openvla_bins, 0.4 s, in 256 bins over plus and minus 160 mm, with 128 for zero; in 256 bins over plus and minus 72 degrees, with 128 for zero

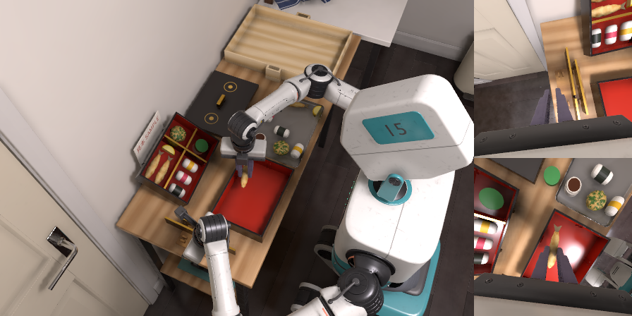R 26 46 1383, 5 51 86, 99 8 -10, 19. L -128 259 1251, -27 36 89, 45 -77 45, 15. Camera 1294, -3 -52 -85

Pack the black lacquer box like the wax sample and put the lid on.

88 178 101 129 142 150 38 128 128 128 128 128 128 29
